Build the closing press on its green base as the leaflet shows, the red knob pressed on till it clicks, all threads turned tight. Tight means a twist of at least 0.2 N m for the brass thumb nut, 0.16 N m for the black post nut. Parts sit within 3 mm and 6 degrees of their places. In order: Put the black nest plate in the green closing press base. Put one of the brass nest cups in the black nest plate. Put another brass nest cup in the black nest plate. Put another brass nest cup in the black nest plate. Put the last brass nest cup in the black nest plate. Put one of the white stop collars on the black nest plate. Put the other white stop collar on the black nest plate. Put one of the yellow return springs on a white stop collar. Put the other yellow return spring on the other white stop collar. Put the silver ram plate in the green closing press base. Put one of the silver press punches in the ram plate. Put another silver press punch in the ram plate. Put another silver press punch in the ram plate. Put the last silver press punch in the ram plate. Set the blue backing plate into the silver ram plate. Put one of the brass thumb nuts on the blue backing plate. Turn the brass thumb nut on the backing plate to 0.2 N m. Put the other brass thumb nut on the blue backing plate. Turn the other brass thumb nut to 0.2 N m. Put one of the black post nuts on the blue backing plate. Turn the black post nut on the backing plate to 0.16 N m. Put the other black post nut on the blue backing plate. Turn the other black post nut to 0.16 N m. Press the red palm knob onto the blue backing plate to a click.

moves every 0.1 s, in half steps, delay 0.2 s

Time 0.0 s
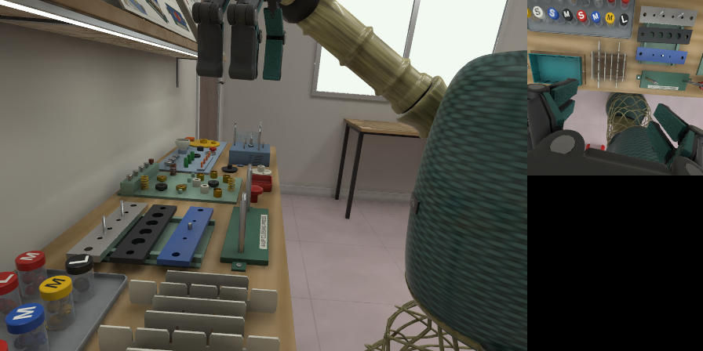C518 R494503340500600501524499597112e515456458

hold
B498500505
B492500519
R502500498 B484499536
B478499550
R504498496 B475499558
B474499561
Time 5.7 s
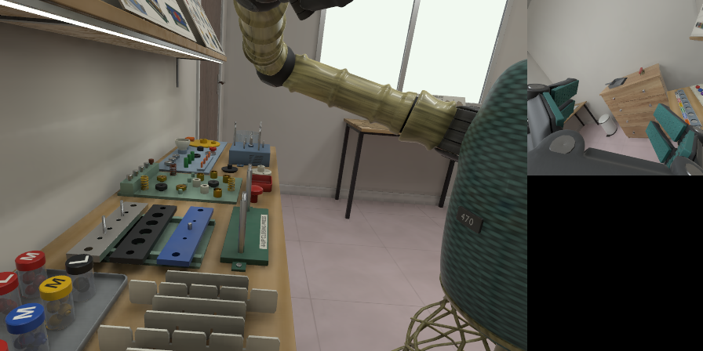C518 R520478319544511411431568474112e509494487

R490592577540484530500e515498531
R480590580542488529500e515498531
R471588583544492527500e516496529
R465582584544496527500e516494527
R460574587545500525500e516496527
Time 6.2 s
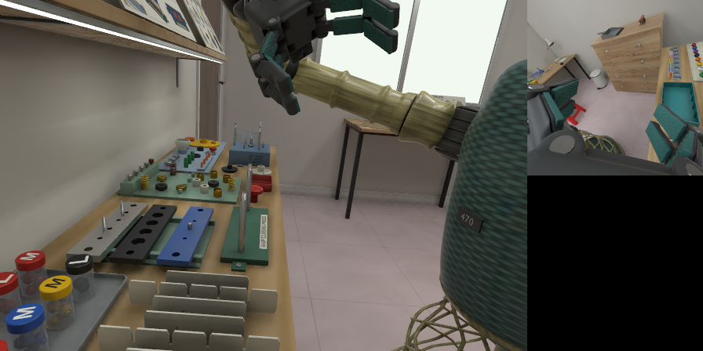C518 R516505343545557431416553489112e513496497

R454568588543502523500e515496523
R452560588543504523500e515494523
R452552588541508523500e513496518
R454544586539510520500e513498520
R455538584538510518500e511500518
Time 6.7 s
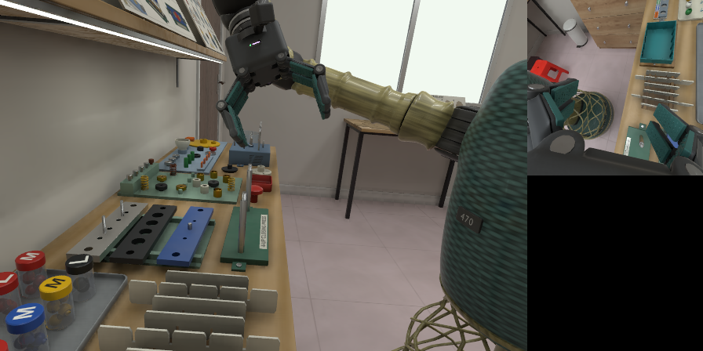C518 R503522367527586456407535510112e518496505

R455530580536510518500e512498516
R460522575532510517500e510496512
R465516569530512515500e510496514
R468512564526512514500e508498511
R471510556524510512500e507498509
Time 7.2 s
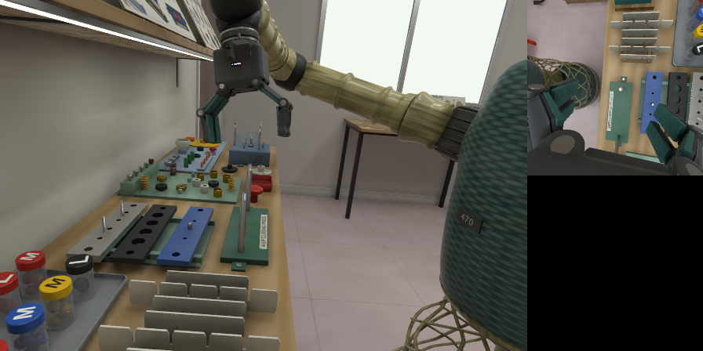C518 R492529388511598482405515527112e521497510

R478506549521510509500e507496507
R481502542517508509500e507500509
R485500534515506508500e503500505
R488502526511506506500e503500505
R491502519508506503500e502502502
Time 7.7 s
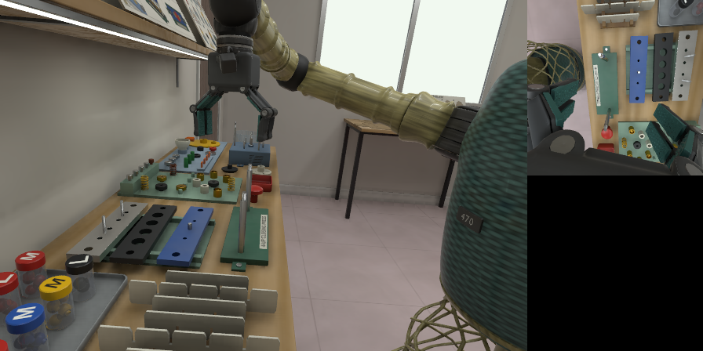C518 R486531400502600497407503536112e523497513

R496500512506502503500
hold
R500498498
hold
hold
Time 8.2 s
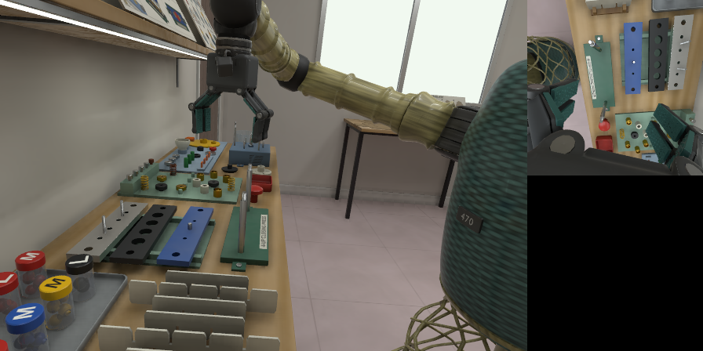C518 R485531402500600500407500538112e523497514

hold
hold
hold
R502500498
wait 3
R495506495500498500500
R487516492500496502460
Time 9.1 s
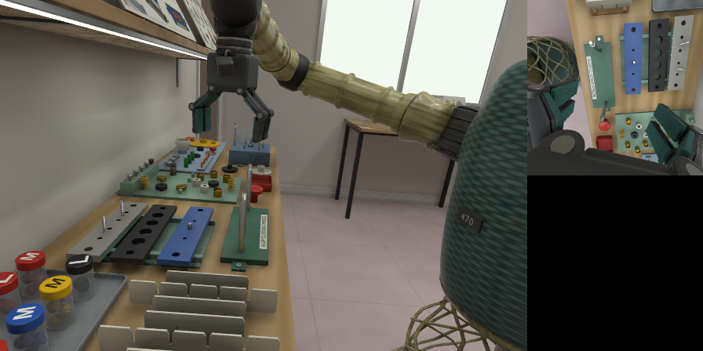C518 R485531402500600500407500538112e523497514

R474534486501490504460
R463548480501484506460e480526483
R450564470500480510464e475536478
R441578465500476512500e472536471
R433584461502474512500e471536467
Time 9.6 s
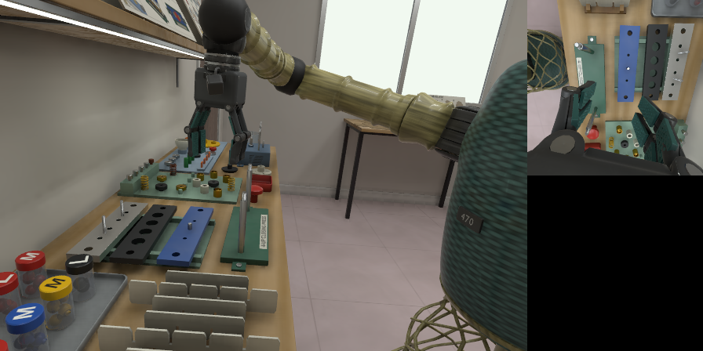C518 R477542398495600500404495526060e519502509

R429584463502474510500e471538465
R428572469502476502500e470538459
R435558474501480492500e472534459
R452542482500488488500e477526464
R469530489500494488500
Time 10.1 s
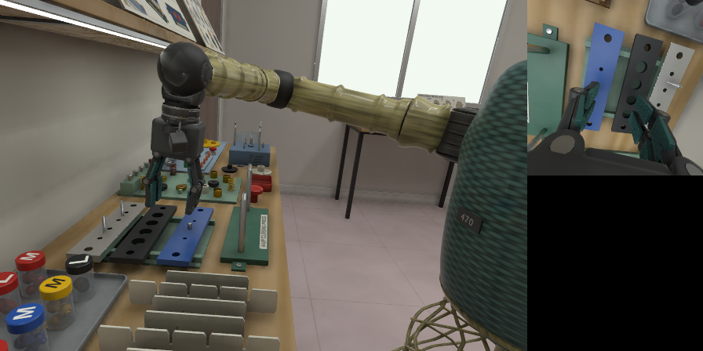C518 R458563389493600500400493504060e510512498

R484518496499496492500
R492510499
hold
R500500498500500500500
hold
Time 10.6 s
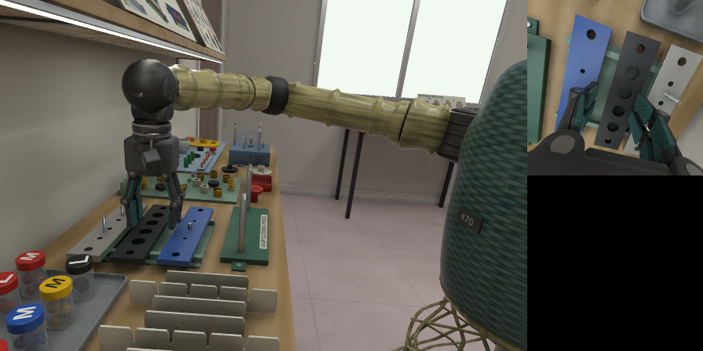C518 R453568387500600500400500500060e508515494

hold
hold
R500508502
R499516504
R500518502
R500512500
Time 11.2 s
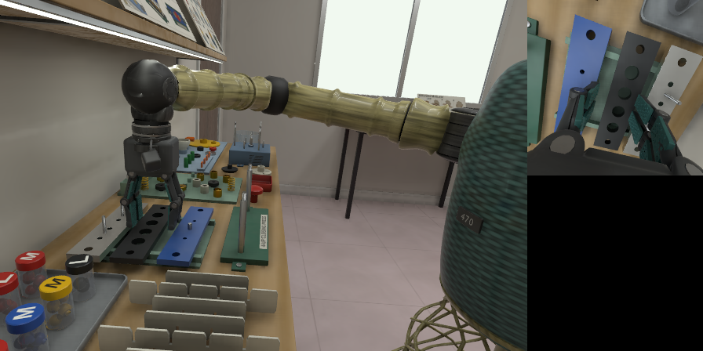C518 R453569388500600500400500500060e508516494

R506506499
R510506500e501508504
R510506500e501510504
R508504499
R506498499
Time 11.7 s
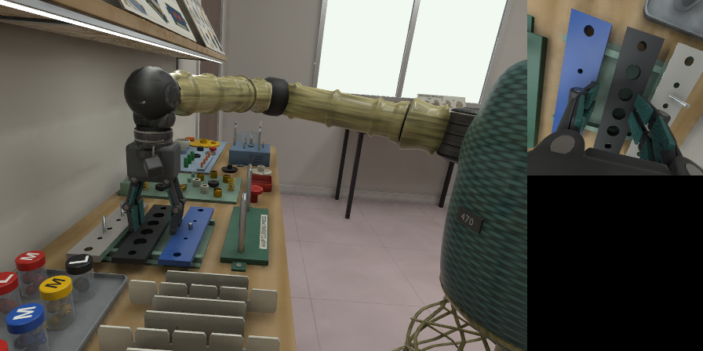C518 R455570388500600500400500500060e508517495

R502492500
R490488500
R482490499
R486494500
R492498499
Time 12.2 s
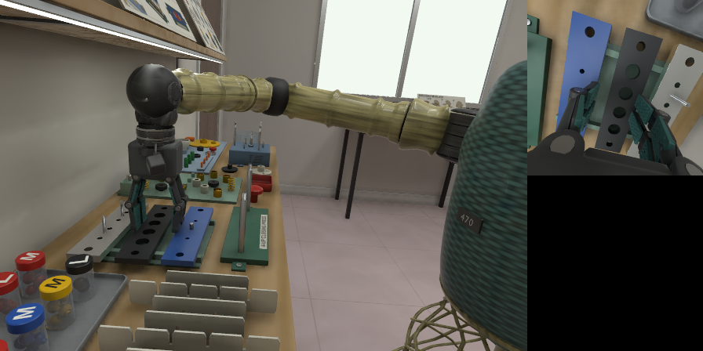C518 R454569388500600500400500500060e508515494

R496498499
hold
hold
hold
hold
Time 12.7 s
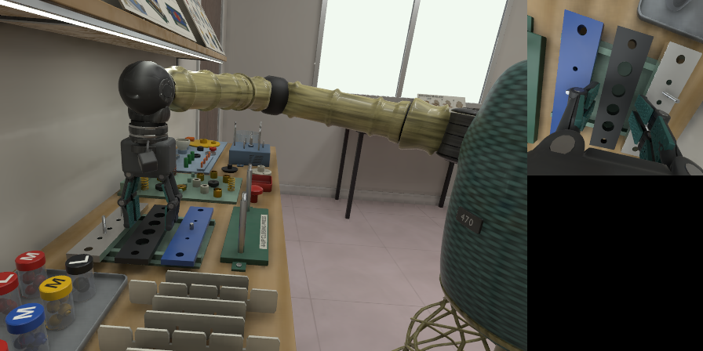C518 R452568388500600500400500500060e508515494

R500502498500498500496
R498504500500496500500
R498506500500496500500
R500508500500496500500e500512502
R502510498
R500512500
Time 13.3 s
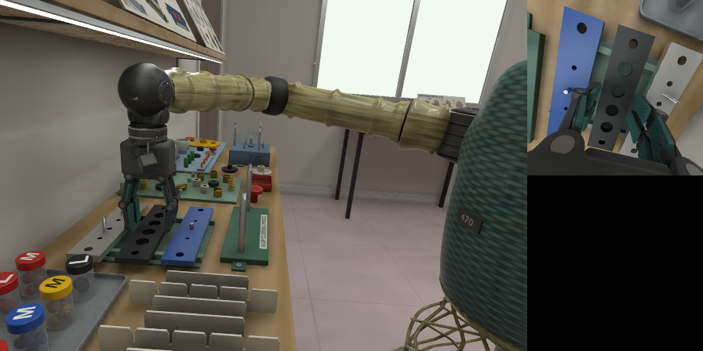C518 R452570388500600500400500497056e508516494

R500510500
R500508500
hold
hold
hold
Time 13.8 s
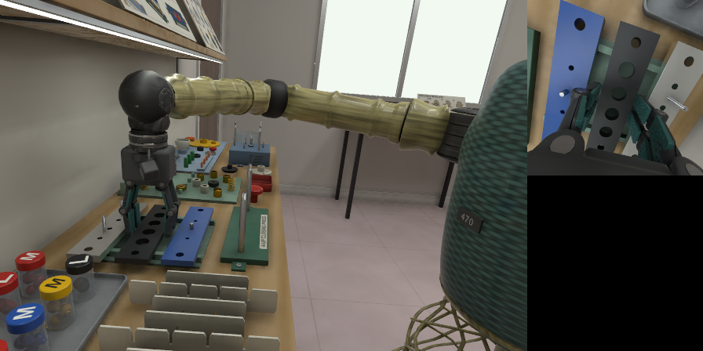C518 R452572388500600500400500497056e508517494

R500500498500500500485
hold
R500500500
hold
hold
hold
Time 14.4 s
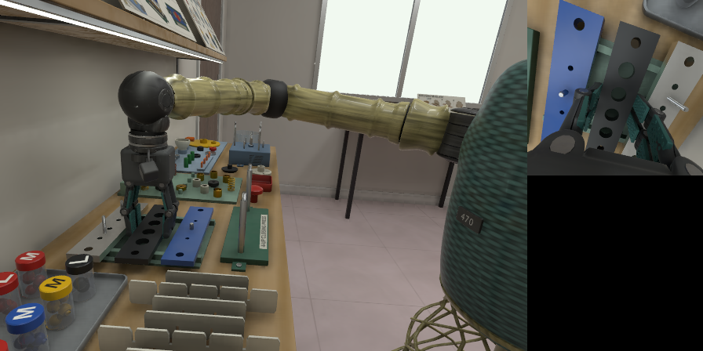C518 R452572388500600500400500497051e508517494

R502488500
R504476501500500502500
R514466504499500506500e508486513
R527458510500502512500e516486529
R547452521500502514500
R568448533500502514500
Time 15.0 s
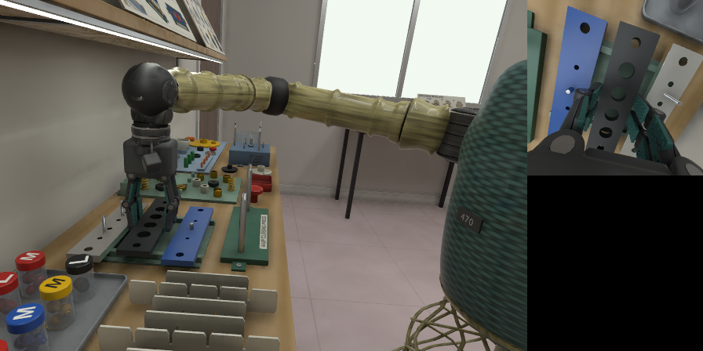C518 R455566389495600500400495498051e510515497

R578442542499502504500e540474559
R580438549499504492500e540480557
R572442547500504486500e535478546
R562446542502502486500e531478537
R548456532502502488500e522484526
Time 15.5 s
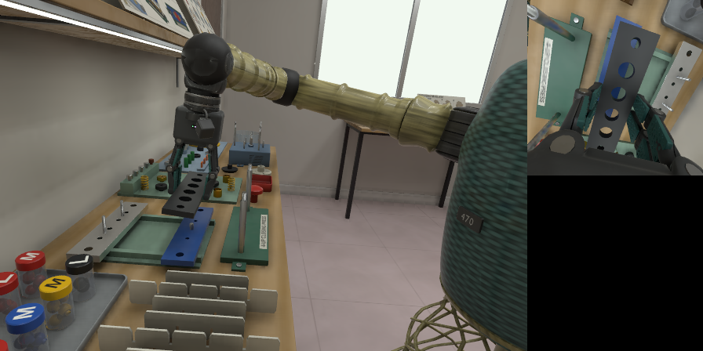C518 R473552399492600499400492500051e520507513

R533468523502502490500e517490521
R520482515
R511492506501500496500
R504496501
hold
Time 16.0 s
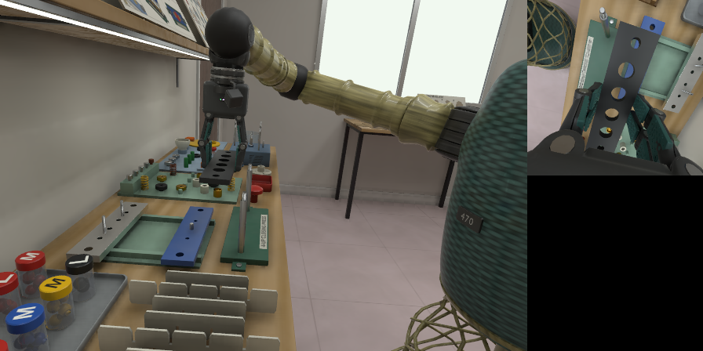C518 R483543407499600500400499502051e525504518

hold
hold
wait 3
R513498492
R527500482
R541500472
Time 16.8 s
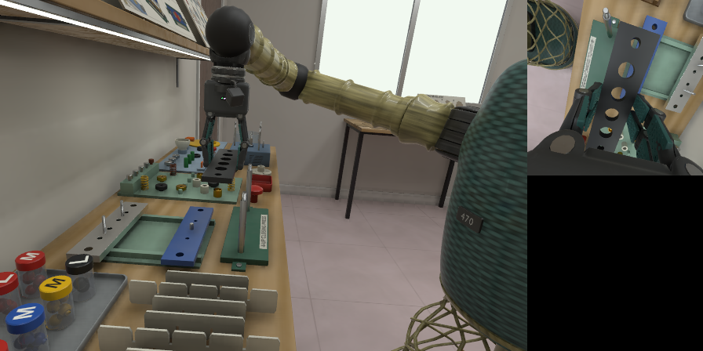C518 R485543406500600500400500502051e525504518

R550502467e492498489
R543508472e491504491
R529516482
R513516492
R505512497
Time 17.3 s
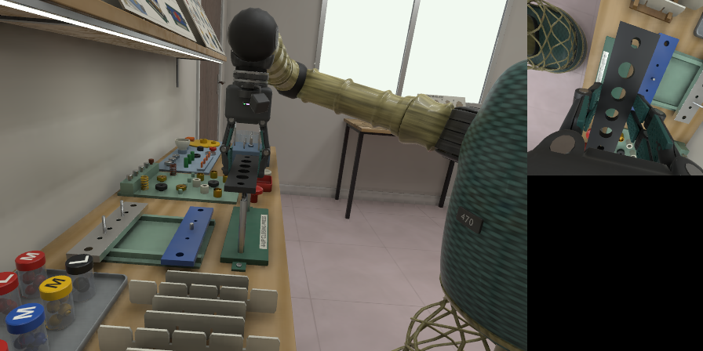C518 R495545399500600500400500502051e523503515

R500506500
hold
hold
hold
R500500498500502500500
R500506498
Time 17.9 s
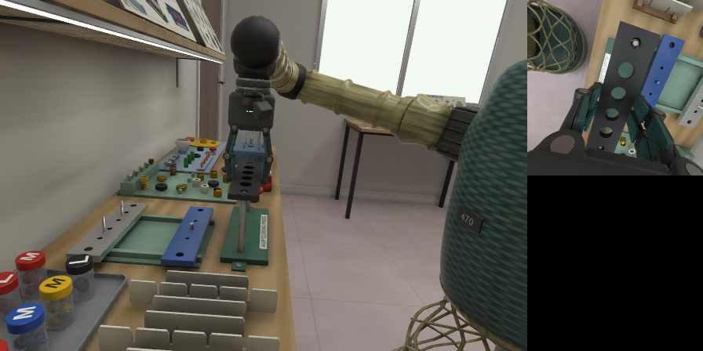C518 R495547399500600500400500502051e523504515

R500510500
R502510500
R502506500
R500504498
hold
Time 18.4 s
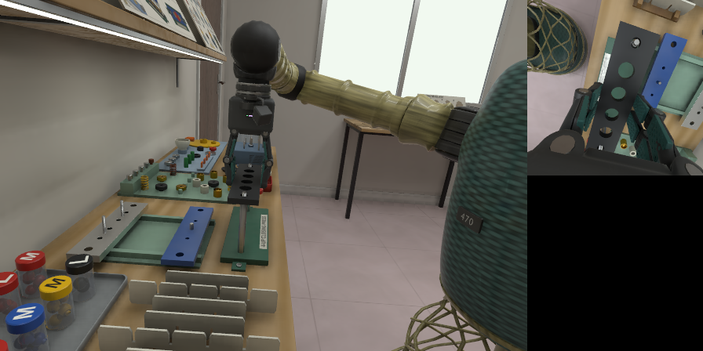C518 R495549399500600500400500502051e523505515

hold
R500510500
R500524500e498518502
R500542498e497528506
R500556498e497528504
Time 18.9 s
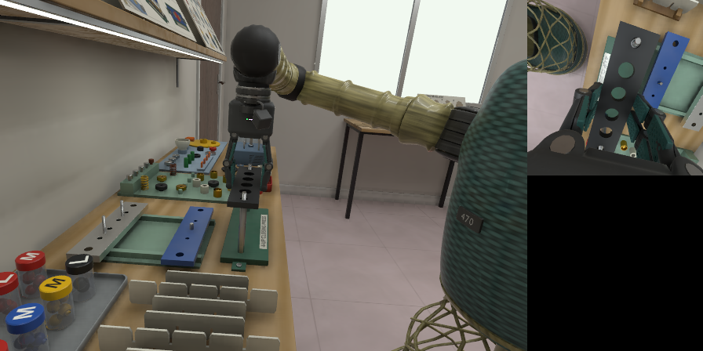C518 R495552399500600500400500502051e522507515

R500562498e497530504
R500560498e497532504
R500556498
R500548498
R500532498
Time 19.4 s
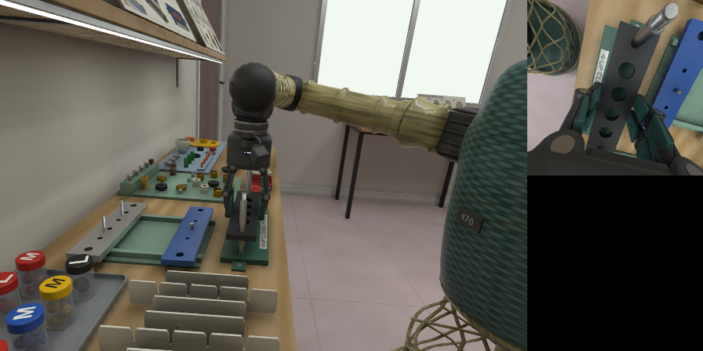C518 R495570399500600500400500502051e522515516

R500516498
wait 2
R500498498
hold
R500500498500500500510
R500500498500500500508
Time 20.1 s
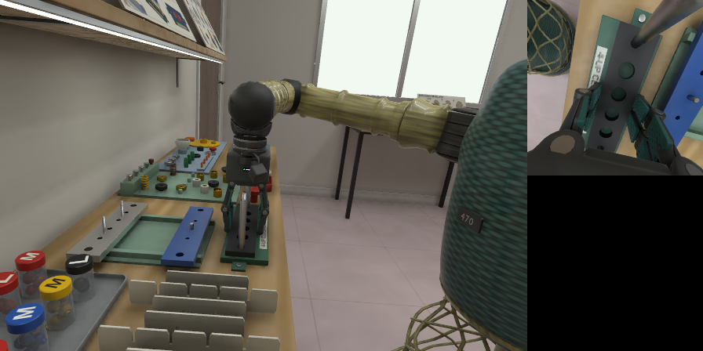C518 R495573399500600500400500502051e521516516

hold
R500498500
R500496500
R500484500e500502500
R498472502500502500500
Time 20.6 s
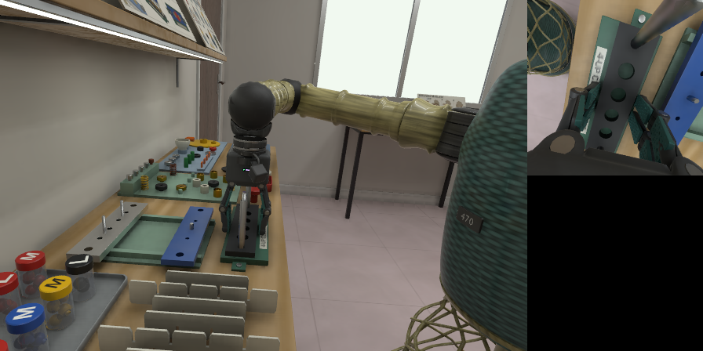C518 R495573399500600500400500502060e521516516

R481462515500506498500
R463456533502512498467
R443464554503520496500e519488521
R430476574503526496500e526498530
R438486598502530498500e543500549
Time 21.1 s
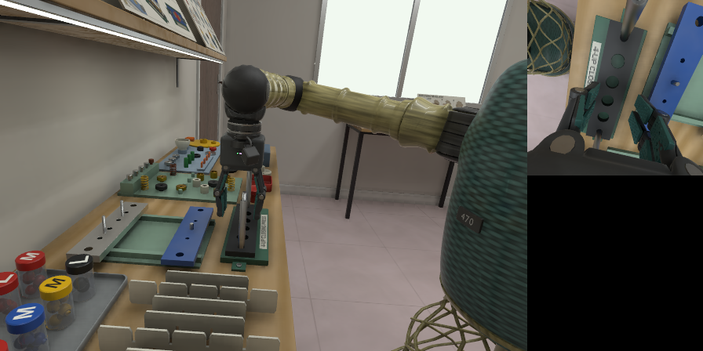C518 R489564404501600501400501509048e524513519

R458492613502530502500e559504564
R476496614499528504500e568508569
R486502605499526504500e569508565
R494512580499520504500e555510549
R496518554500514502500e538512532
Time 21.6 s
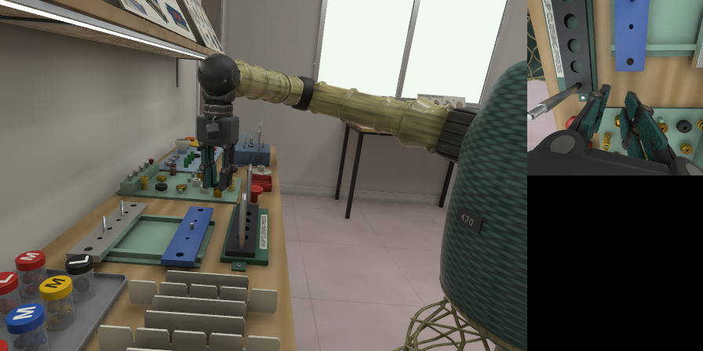C518 R477561432502600500407502536027e540514536

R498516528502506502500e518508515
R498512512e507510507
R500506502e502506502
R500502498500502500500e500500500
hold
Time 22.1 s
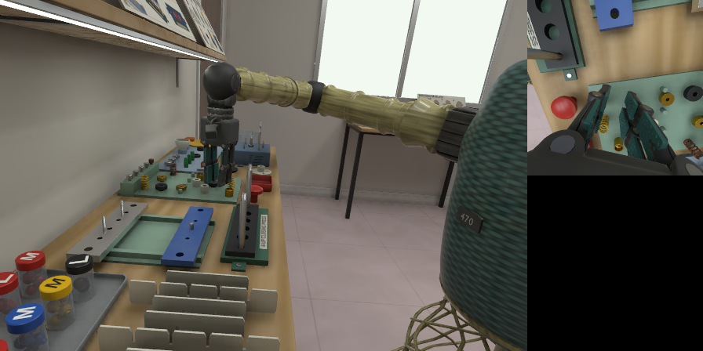C518 R475565443500600500410500544027e546517541

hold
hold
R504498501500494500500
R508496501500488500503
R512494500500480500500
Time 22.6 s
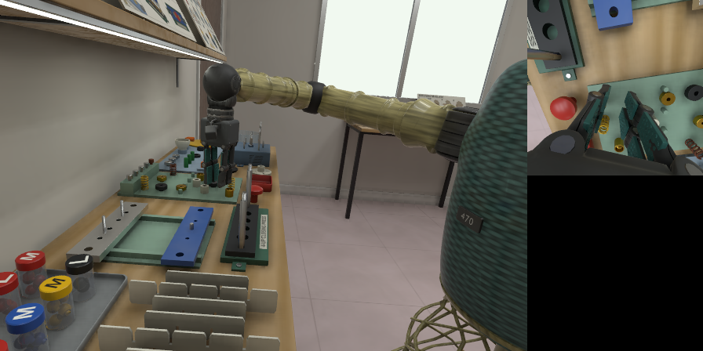C518 R476565443500600500409500542027e546517541

R518494501500470498500
R522498501502464498500
R524502504500460500500e513508510
R522502503500466500500
R516504502500476500500
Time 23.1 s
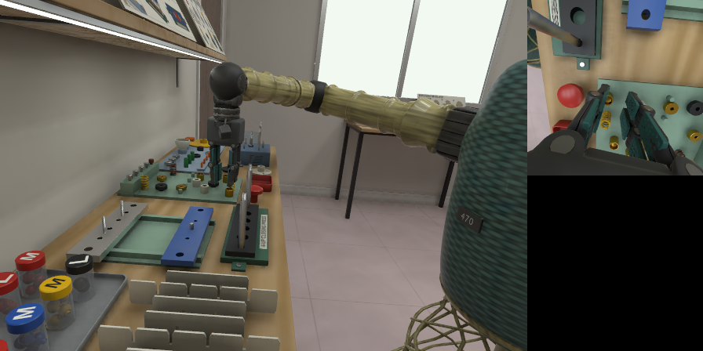C518 R481565444500600500401500511030e548517543

R508504499500486500500
R504502501500494500500
R502500500500498500500
hold
hold
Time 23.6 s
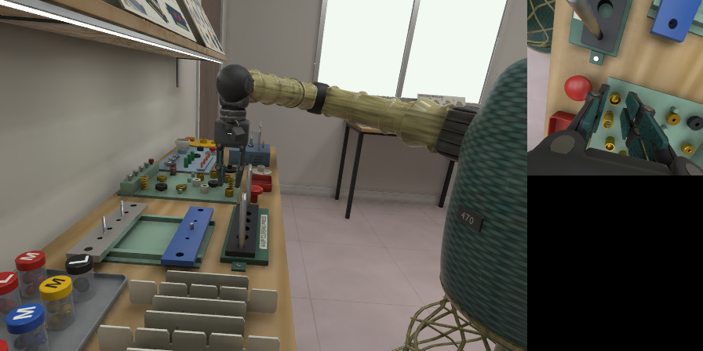C518 R483565444500600500400500502030e550517544

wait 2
R500506502
R499516504
R499522504
R500524502
R500518500
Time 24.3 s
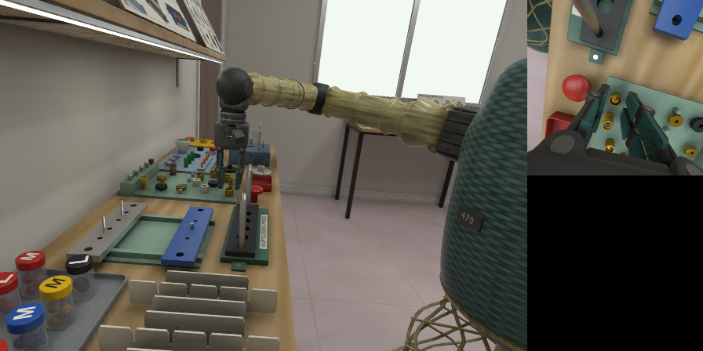C518 R483569445500600500400500502030e550518544

R500510500
hold
hold
R500498498500500500484
hold
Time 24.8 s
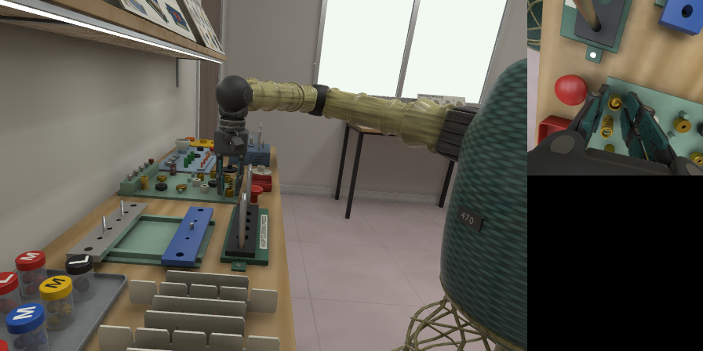C518 R483571445500600500400500502030e551519545

hold
hold
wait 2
R500486498
R501470494e495496495
R498458473502500498500e475488480
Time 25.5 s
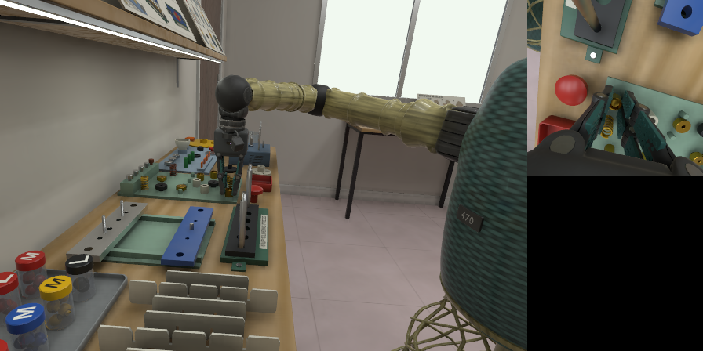C518 R483570445500600500400500502018e551518544

R492454448505500495500e450476460
R489460413507500493500e421470433
R493470388507500491500e406474415
R506486384509500493500e412480414
R520496394e431484423
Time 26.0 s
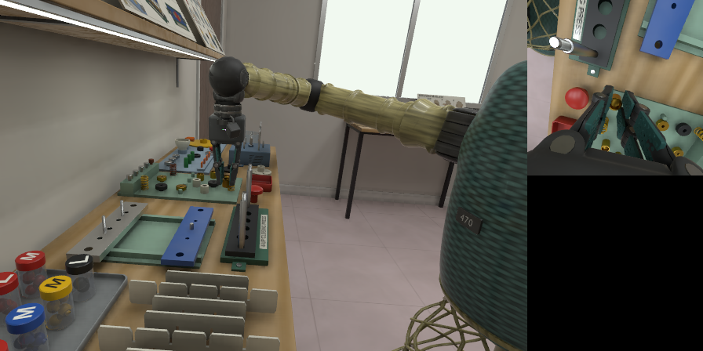C518 R481560431504600503400504502018e535513531

R542506427499500504500e469496465
R556516462495500509500
R554526492491500509500
R541530508489498506500
R524524512491498503500
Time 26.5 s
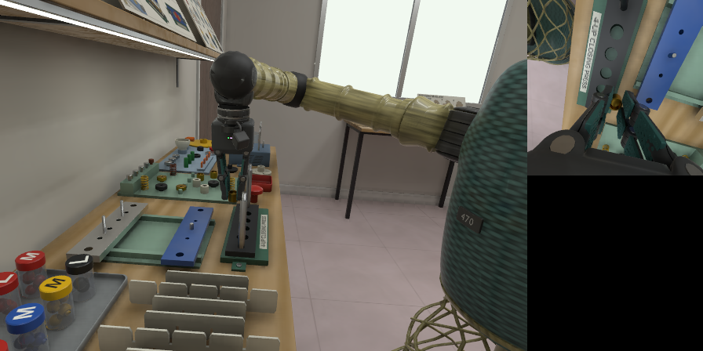C518 R492563411501600504400501502018e528512523

R511514508
R504506503
R502502500
hold
hold
